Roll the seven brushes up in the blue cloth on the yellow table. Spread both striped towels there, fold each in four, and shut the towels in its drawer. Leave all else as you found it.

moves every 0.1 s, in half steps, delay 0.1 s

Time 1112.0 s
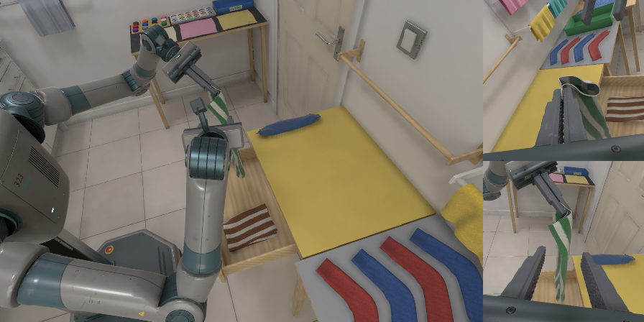C550 R474622386494547588600500506056e453658283 L471628426572545447432532434003e371656496

R492498500 L499498498497478503500
R492498500500506500500 L499498498497478503500
R492496500500506500500 L500496500497480503500
R494496498500506500500 L500496500497480503500
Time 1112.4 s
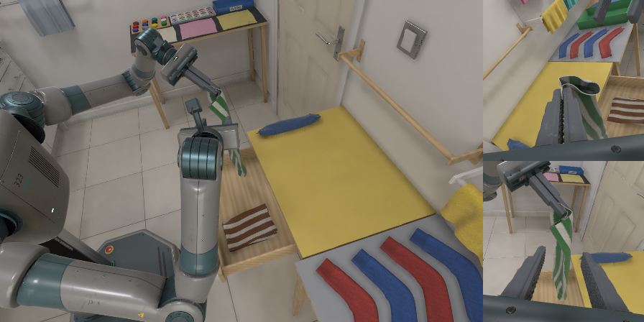C550 R473622386498547588600500503056e453659283 L471628426577546456440530426003e372655495

R494496498501506498500 L500496500499482502500
R494498498 L498496499499484502500
R494498498500504500500 L499498498499486502500
R494498498500504500500 L498498499499486502500
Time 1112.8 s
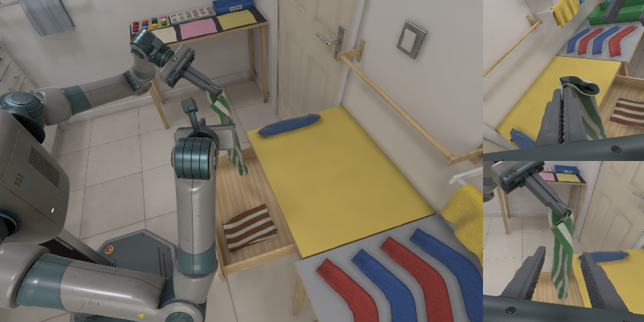C550 R472621386501547588600500500056e453659282 L472627426581546463447528420003e374655494

hold
L498498499
hold
hold
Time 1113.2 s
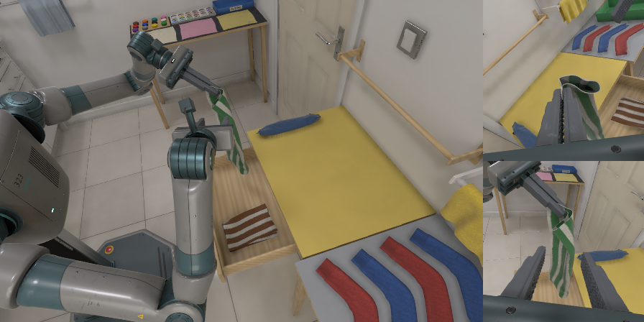C550 R472621386502547588600500498056e453659282 L472628426582547468452528417003e375654494

hold
hold
R498498501
R494500505501502496500
R492502512501506490500
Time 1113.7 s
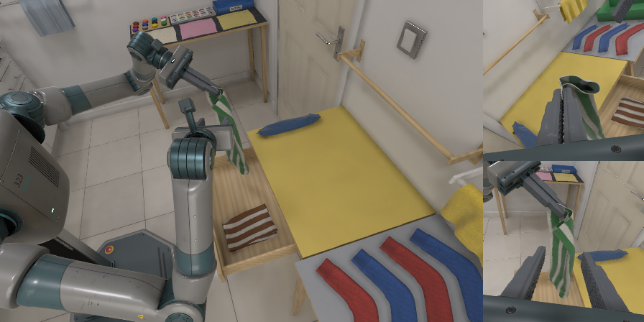C550 R472622386502547588600500498056e453659282 L472628426582547468452528417003e376654494

R490506518502508486500
R487508523501512482503
R486510527502514478500
R483510530502514473494
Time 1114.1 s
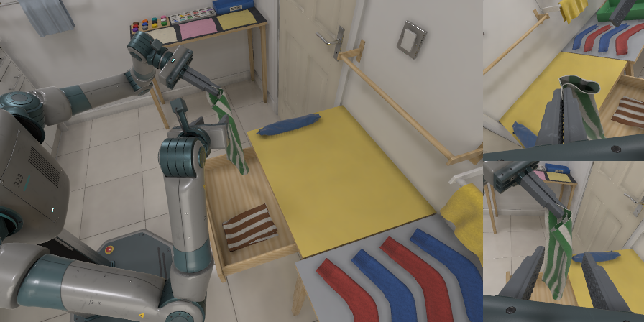C550 R471623389510546588599492493059e453660283 L472628426582547468452528417003e376654494

R480510534502516471500
R477512537503516470500
R476512539503518468500
R478512539503518468500
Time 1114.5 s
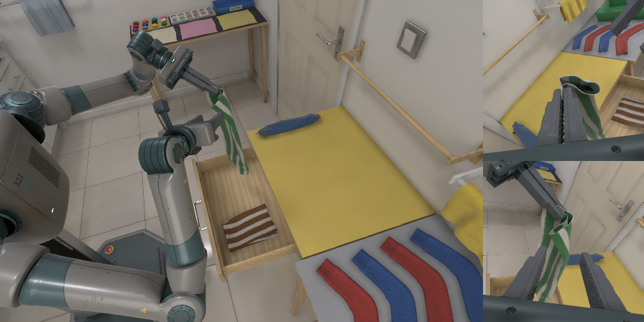C550 R468625395524543587596477484053e452663285 L472628426582547468452528417003e376654494

R478512539503518468500
R480512538503518468497
R482512539503518470500
R485510535502518471500
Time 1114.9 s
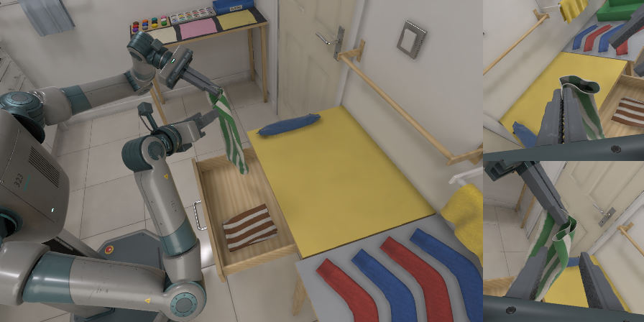C550 R465627401540536585589461475050e450667290 L472628427582547468452528417003e376654494

R490510535502516473500
R495510530501514475500
R498508527502512478500
R503504520501510482503
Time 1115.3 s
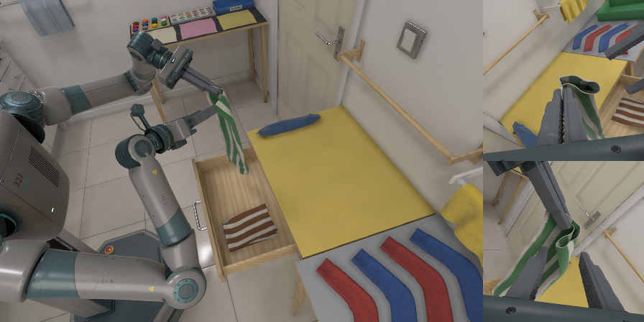C550 R464629407551528581580450467050e448671297 L472628427582547468452527417003e376654494

R502502513
R501500504500504494496
hold
hold
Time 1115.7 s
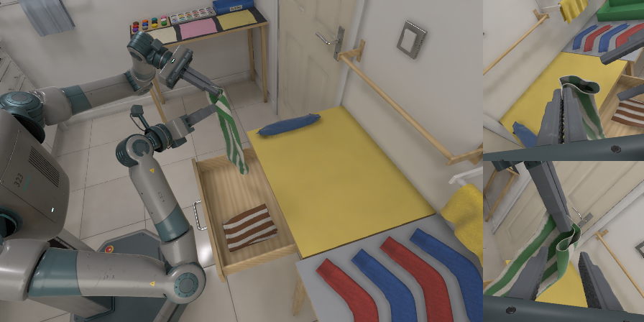C550 R464630409556525579575445464048e447673300 L472628427582547468452527417003e376654494

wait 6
R499498496
hold
hold
R503500505
R507502512
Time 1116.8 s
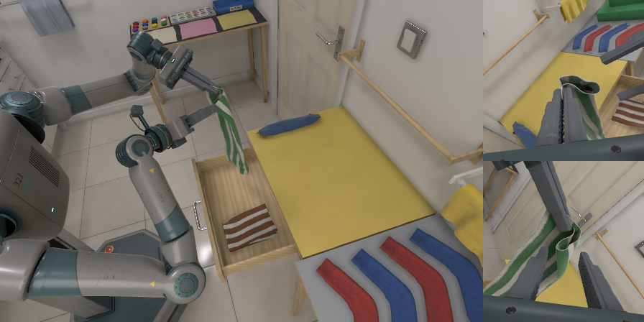C550 R465630409556525579575445464048e447673300 L472628427582547468452527417003e376654494

R515506521
R517508526
R520508531
R520508531
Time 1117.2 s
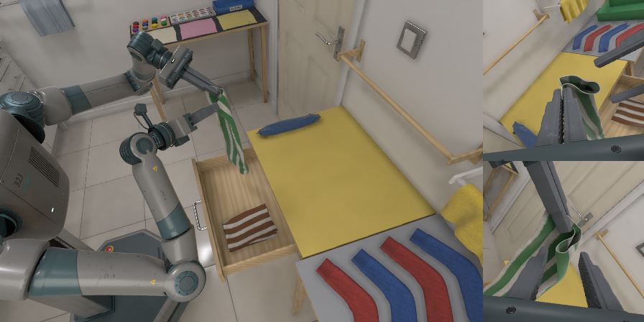C550 R466631412556525579575445464048e446674301 L472628427582547468452527417003e376654494

R519508528
R514506523
R511504514
hold
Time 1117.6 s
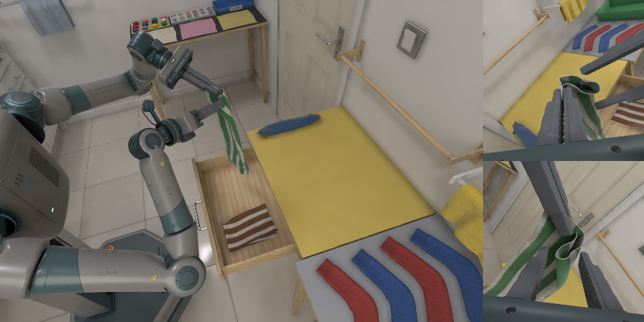C550 R470633417556525579575445464048e446674304 L472628427582547468452527417003e376654494

hold
R498498499
R499498498500500500488
hold
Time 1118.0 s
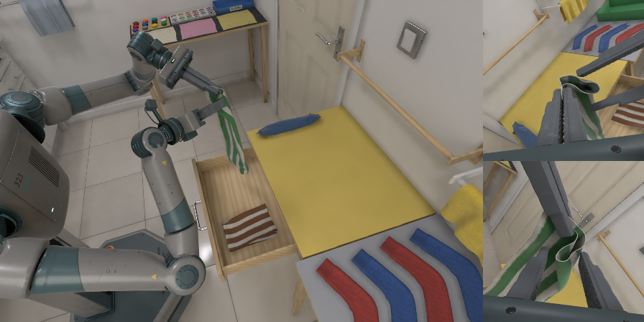C550 R470633418556525579575445464048e446674305 L472628427582547468452527417003e376654494

R499498498
hold
R497498497502500499490
R497498497502500499490
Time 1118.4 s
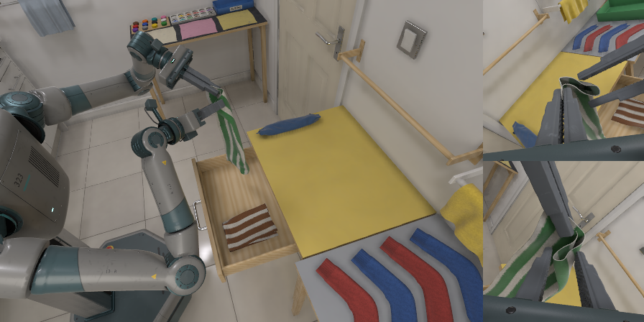C550 R471633418556525579575445464036e446674305 L472628427582547468452527417003e376654494

R497498497500500500497
R499496498500500500500
R499496498500500500490
hold
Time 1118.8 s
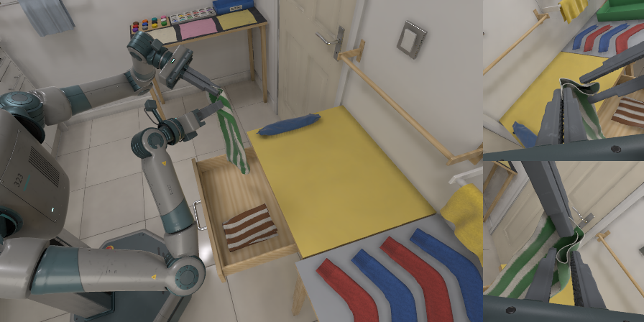C550 R470633418556524579575445464023e446674305 L472628427582547468452527417003e376654494

R499498498500500500493
hold
R499498498500500500494
R499498498500500500494
